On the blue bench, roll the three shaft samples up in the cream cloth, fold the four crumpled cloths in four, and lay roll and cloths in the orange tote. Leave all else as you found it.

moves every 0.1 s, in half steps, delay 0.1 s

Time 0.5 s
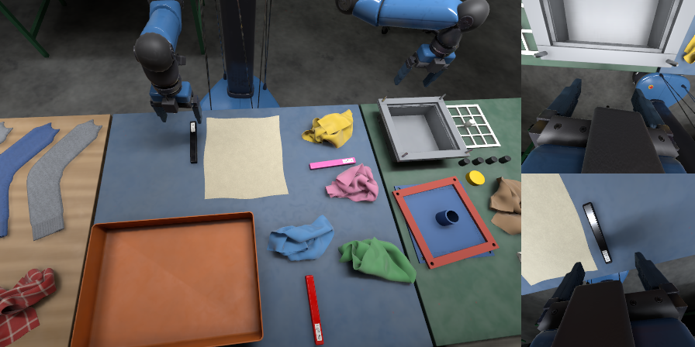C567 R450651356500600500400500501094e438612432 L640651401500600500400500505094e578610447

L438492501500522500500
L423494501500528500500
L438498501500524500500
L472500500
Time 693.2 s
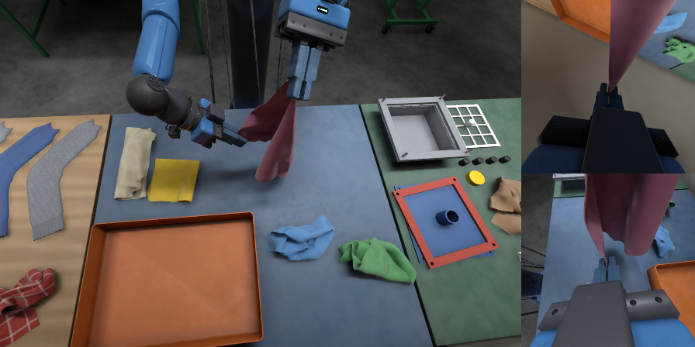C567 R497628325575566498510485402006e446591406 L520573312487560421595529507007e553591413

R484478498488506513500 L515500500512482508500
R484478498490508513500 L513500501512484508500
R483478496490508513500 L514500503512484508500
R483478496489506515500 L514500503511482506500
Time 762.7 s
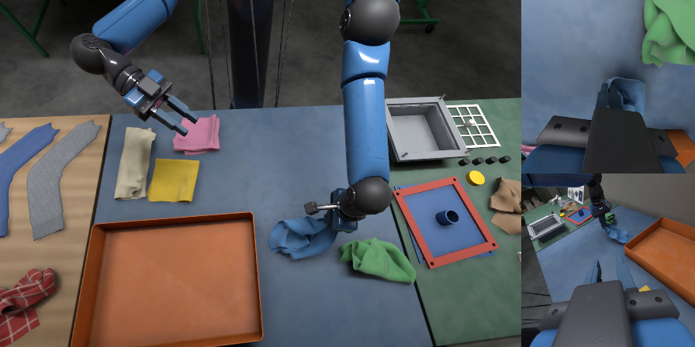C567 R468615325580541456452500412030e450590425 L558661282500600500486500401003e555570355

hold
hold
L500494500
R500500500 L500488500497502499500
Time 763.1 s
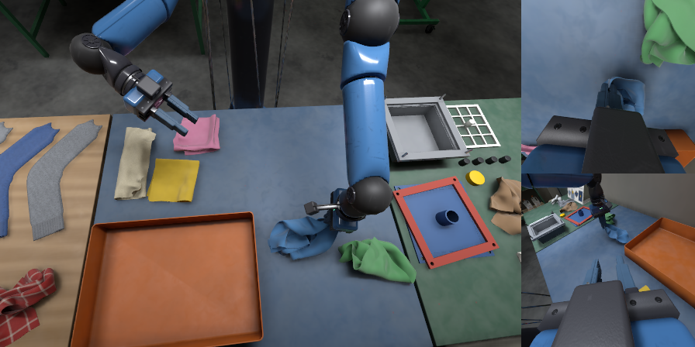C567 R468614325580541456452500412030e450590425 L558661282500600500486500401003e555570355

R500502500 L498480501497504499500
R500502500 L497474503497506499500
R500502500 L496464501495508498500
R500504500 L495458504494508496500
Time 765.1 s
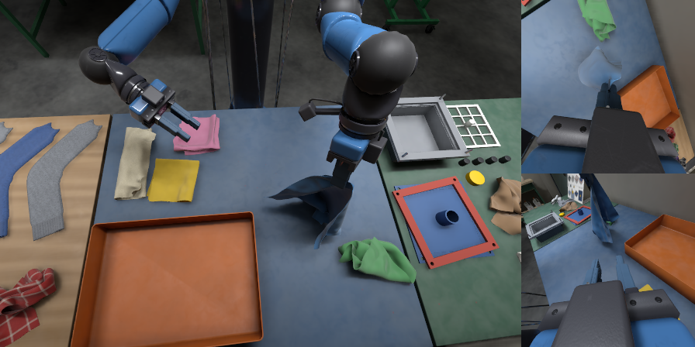C567 R468621325581539456452500412030e450590425 L546607290505593463437474427003e550586384

R498506501 L472450522488518496500
R500506500499500498500 L468452523490516496500
R500506500 L468454523490516496500
R500506500 L467454524490518496500
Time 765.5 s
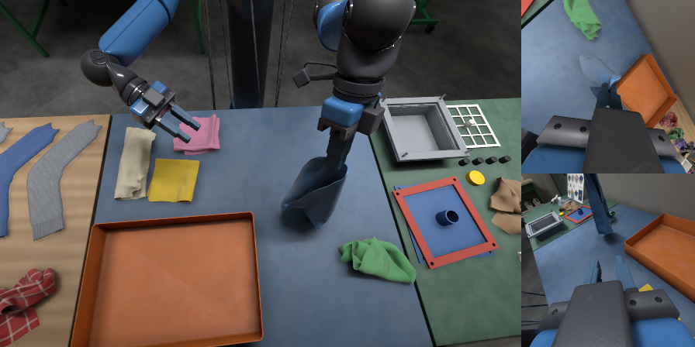C567 R468622325581538456452500412030e450590425 L540596295503589455426471439003e549587388

R500508500 L467454526490518496500
R501508502 L465454527490516496500
R501506502 L463460530490514496500
R500506500 L463466530492512497500
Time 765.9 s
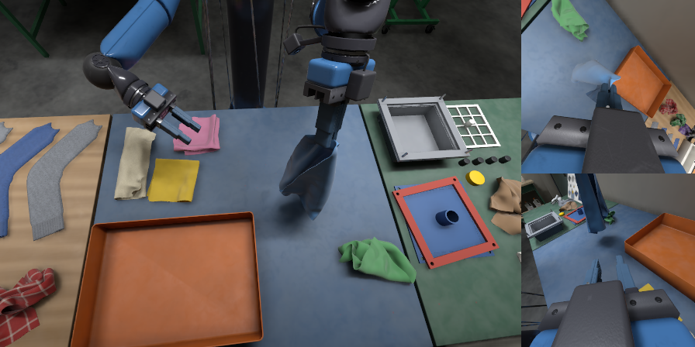C567 R468624325581538455452500412030e450590424 L531585302499584446417469453003e547588392

R500506500 L462474528495510498500
R500504500497500499500 L465482525497506497500
R500504500 L471488520497504499500
R500504500500500500500 L477490518498504501500
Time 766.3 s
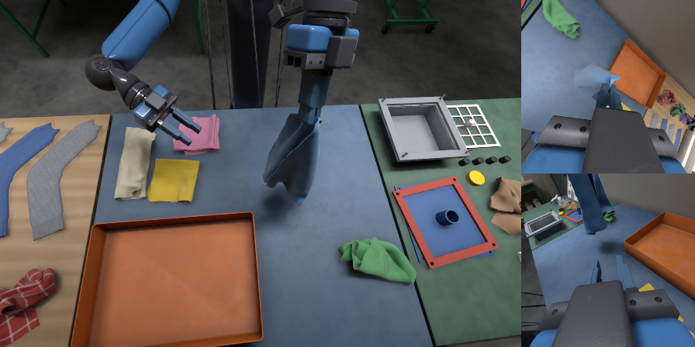C567 R468625325581537455452499412030e450590424 L523579308498582443414470460003e545588393

L484494513
R501500502 L490496508
L495498504
hold
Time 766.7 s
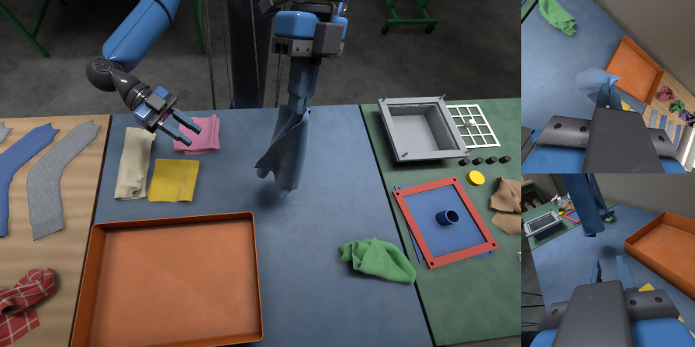C567 R468626325581537455452500412030e450590424 L520578310497582442413469461003e545588394

hold
hold
hold
hold
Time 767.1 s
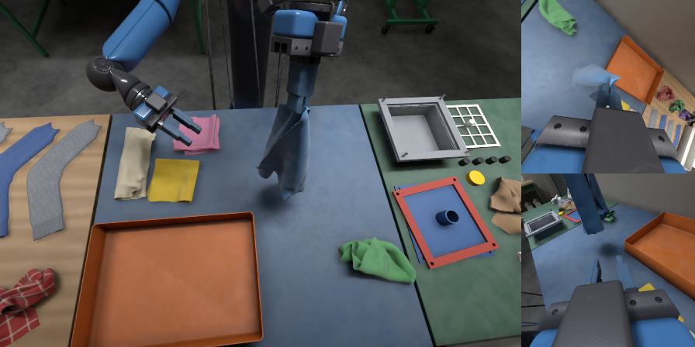C567 R468626325581538455452500412030e450590424 L520578310497582443413469461003e545588394

hold
hold
hold
hold
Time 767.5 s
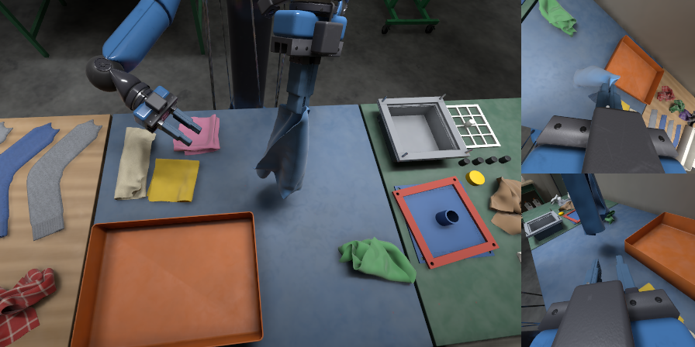C567 R468626325581538455452500412030e450590424 L520578310497582443413469461003e545588394

hold
hold
hold
hold
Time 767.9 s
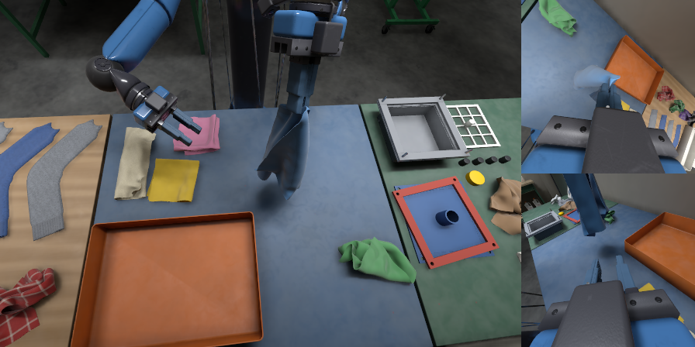C567 R468626325581538455452500412030e450590424 L520578310497582443413469461003e545588394

hold
hold
hold
hold
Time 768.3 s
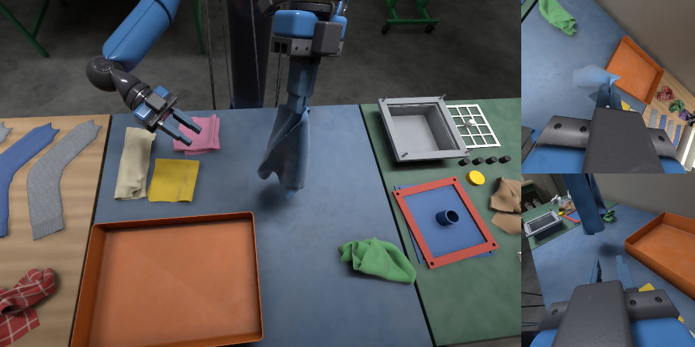C567 R468626325581538455452500412030e450590424 L520578310497582443413469461003e545588394

hold
hold
hold
hold
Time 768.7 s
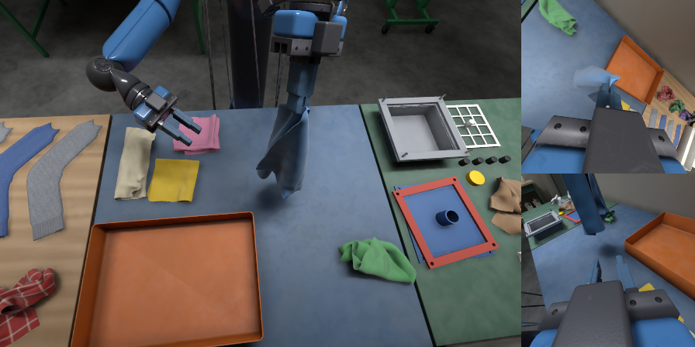C567 R468626325581537455452500412030e450590424 L520578310497582443413469461003e545588394

hold
hold
hold
hold
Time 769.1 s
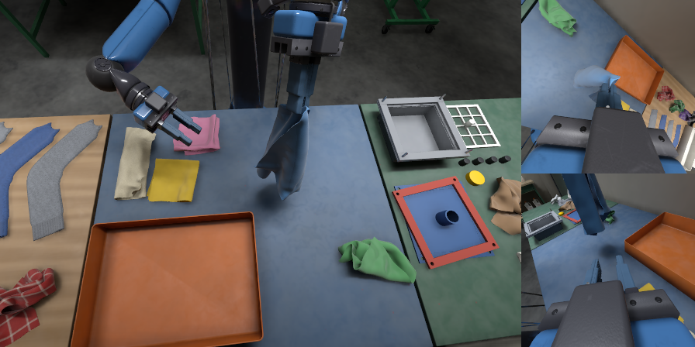C567 R468626325581537455452500412030e450590424 L520578310497582443413469461003e545588394

hold
hold
hold
hold
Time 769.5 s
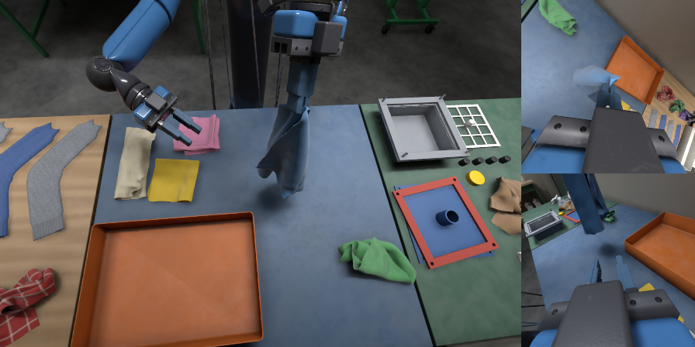C567 R468626325581537455452500412030e450590424 L520578310497582443413469461003e545588394

hold
hold
hold
hold
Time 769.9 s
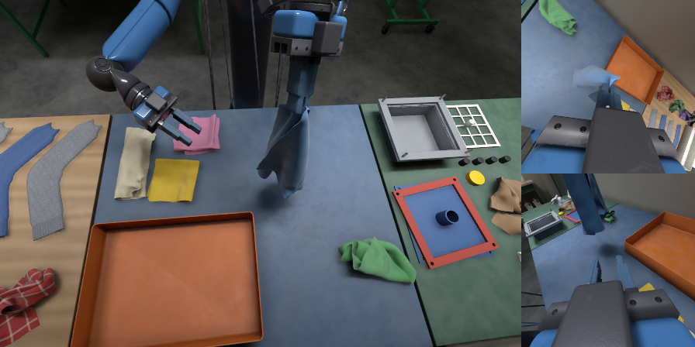C567 R468626325581537455452500412030e450590424 L520578310497582443413469461003e545588394

hold
hold
hold
hold
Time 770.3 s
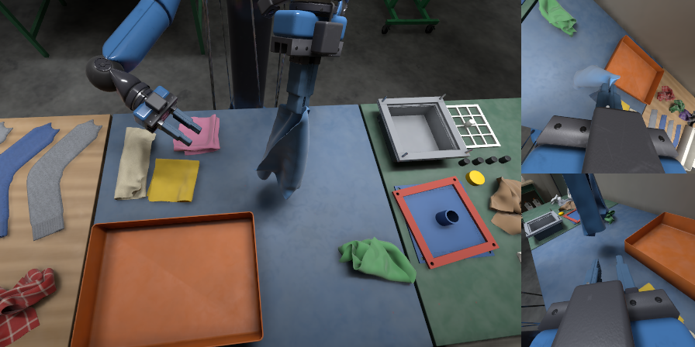C567 R468626325581537455452500412030e450590424 L520578310497582443413469461003e545588394

hold
hold
hold
hold
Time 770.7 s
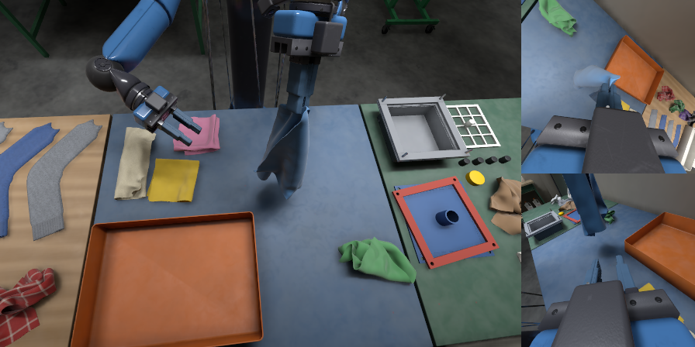C567 R468626325581537455452500412030e450590424 L520578310497582443413469461003e545588394

hold
hold
hold
hold
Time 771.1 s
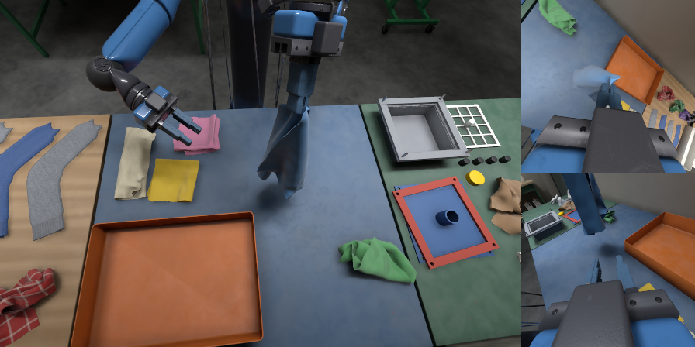C567 R468626325581538455452500412030e450590424 L520578310497582443413469461003e545588394

hold
hold
hold
hold
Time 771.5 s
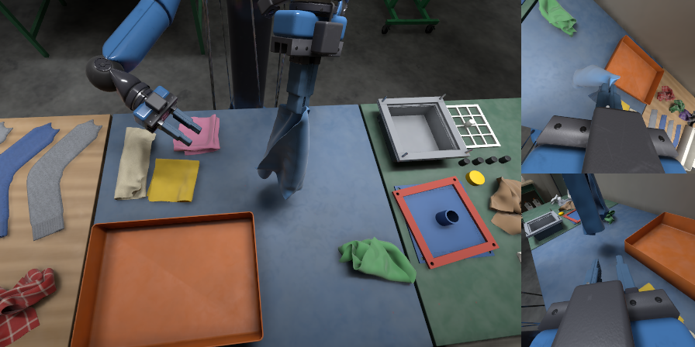C567 R468626325581538455452500412030e450590424 L520578310497582443413469461003e545588394

hold
hold
hold
R503498497
R507498495500498500500
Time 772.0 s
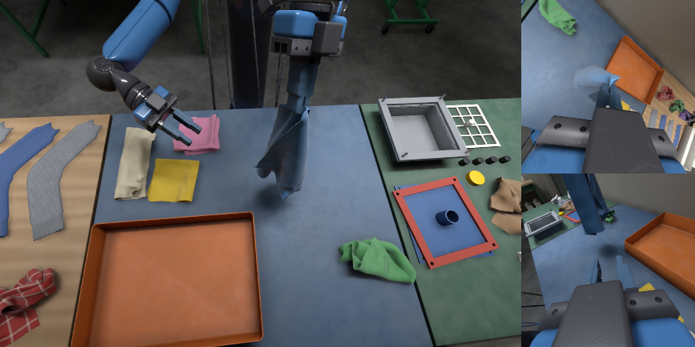C567 R468626325581537455452500412030e450590424 L520578310497582443413469461003e545588394

R512496491499496498500
R517492489499494498500
R524490484499494498500
R528490478499492498500
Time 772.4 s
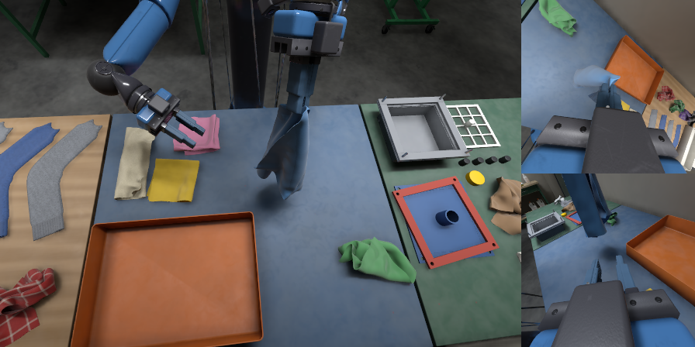C567 R472624322583536458455500411030e448591422 L520578310497582443413469461003e545588394

R533488476499490498500
R538486472499490498500
R540484471499490496500
R538484472499490496500
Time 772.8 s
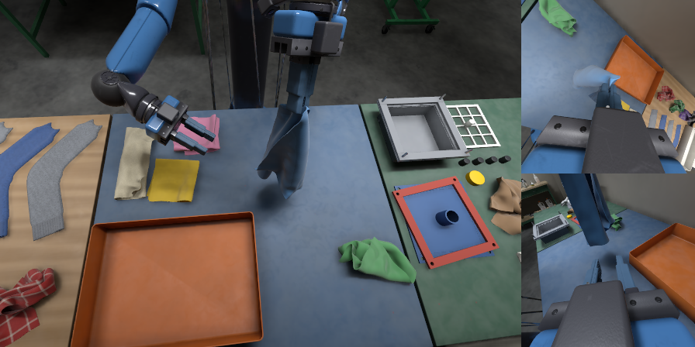C567 R479622317586535464461500408030e446591416 L520578310497582443413469461003e545588394

R538484472499490496500
R539486474499488496500
R535486475499490498500
R530488477499492498500
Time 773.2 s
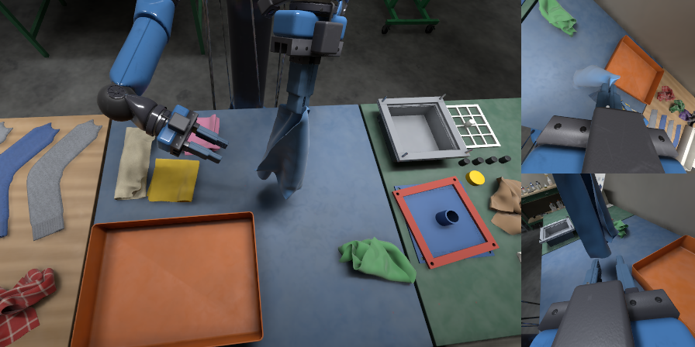C567 R489618310590532471470500405030e444591406 L520578310497582443413469461003e545588394

R523490482499494498500
R519492488499494498500
R514494492
R509496494500498500500
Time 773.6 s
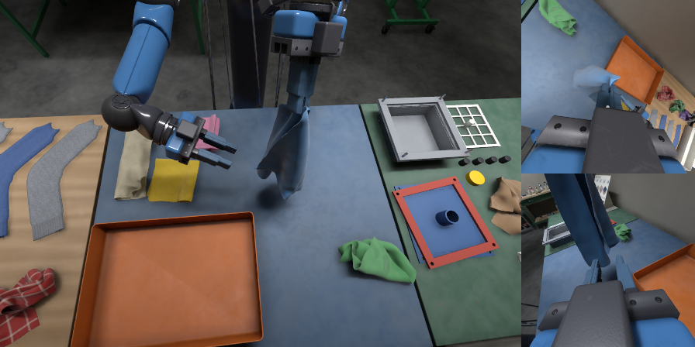C567 R493617307592531475474500404030e444590401 L520578310497582443413469461003e545588394

hold
hold
hold
R502500499
R506502500
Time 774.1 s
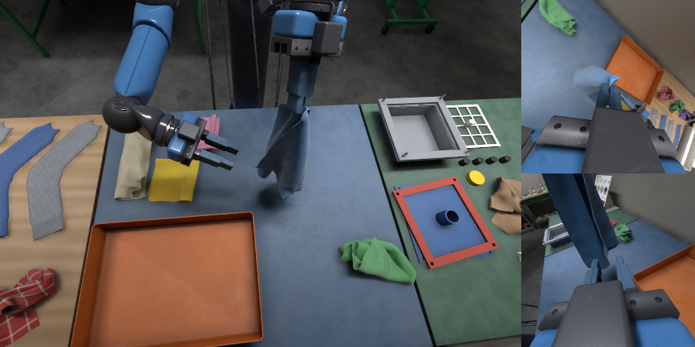C567 R493617306592531476474500403030e445590400 L520578310497582443413469461003e545588394

R512504497
R516504496500500500496
R521504494
R526506494500500500495
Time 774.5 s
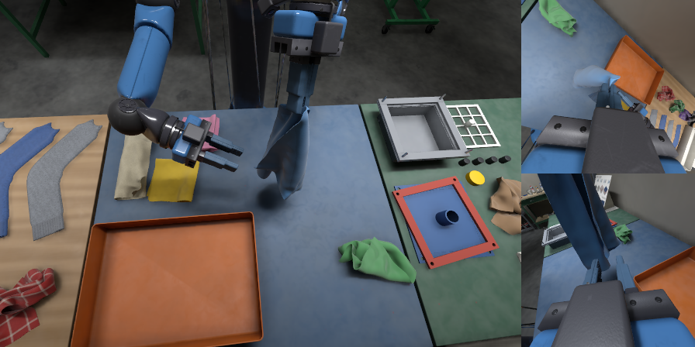C567 R496618306592531476474500403030e445590399 L520578310497582443413469461003e545588394

R526508494
R526508494
R526508494
R527508493
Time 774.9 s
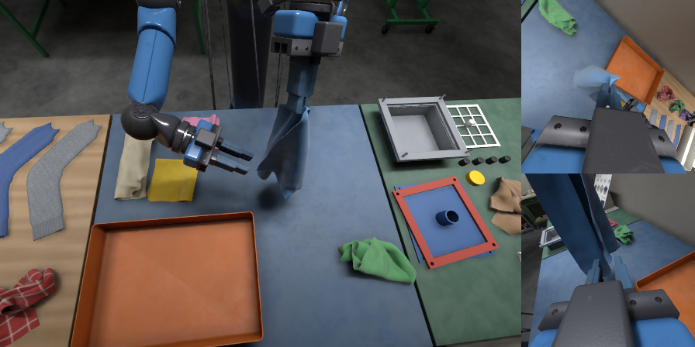C567 R502619304592531476474500403025e446589398 L520578310497582443413469461003e545588394

R527508493
R526508494
R522506496
R517504495
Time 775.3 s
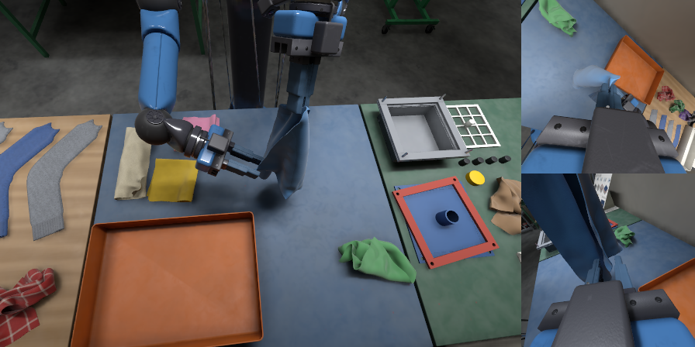C567 R508621303592531476474500403025e447589396 L520578310497582443413469461003e545588394

R512504497
R506502498
R502500499
hold
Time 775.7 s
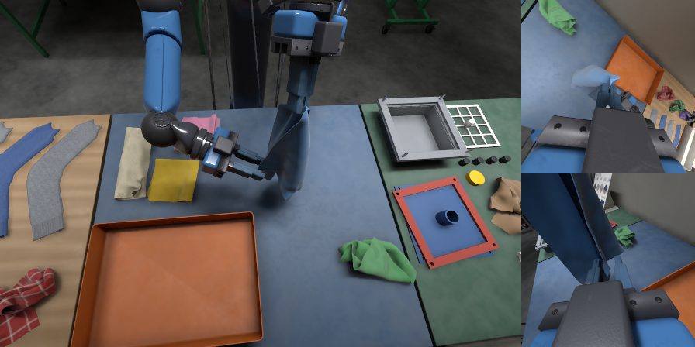C567 R510622302592531476474500403025e448589394 L520578310497582443413469461003e545588394

hold
hold
hold
hold
